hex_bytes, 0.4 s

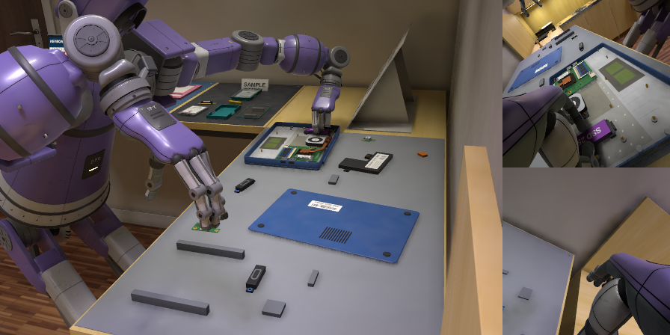R -105 295 580, 0 100 0, 83 0 -56, 96, tips 15 -12 123, 21 106 124, 4 106 125, -13 107 122. L 176 499 1407, -6 100 2, 34 0 94, 9, tips 18 -30 107, 18 -62 109, 7 -45 63, -10 -44 56. Base. Camera 514, -2 39 92, 100 5 0

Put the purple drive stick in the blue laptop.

8008008008008008000008008008008008008008008008008008008008037F980B800800800F237FF8668337EF78683E800800800800800800800800800
